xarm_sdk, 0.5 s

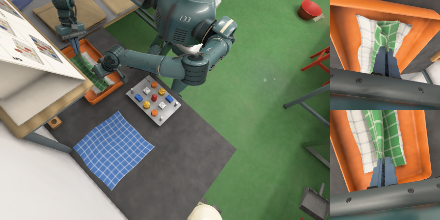R 454 -293 65, 29 31 -91, 96 -12 27, 3. L 477 -106 67, 23 -37 -90, 95 -10 28, 3. Base. Camera 695 311 800, -37 -11 -92, -62 77 16
right.set_servo_cartesian([453.6, -293.3, 64.9, 163.5, -19.2, 88.6])
right.set_gripper_position(25)
left.set_servo_cartesian([477.2, -106.4, 66.7, 162.6, 19.3, 77.9])
left.set_gripper_position(24)
base.move(0.0, 0.0, 0.0)

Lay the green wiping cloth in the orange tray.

right.set_servo_cartesian([435.2, -291.7, 40.8, 168.2, -19.3, 87.1])
right.set_gripper_position(32)
left.set_servo_cartesian([458.7, -103.9, 43.6, 167.6, 19.7, 79.6])
left.set_gripper_position(31)
base.move(-0.1, 0.0, 0.0)
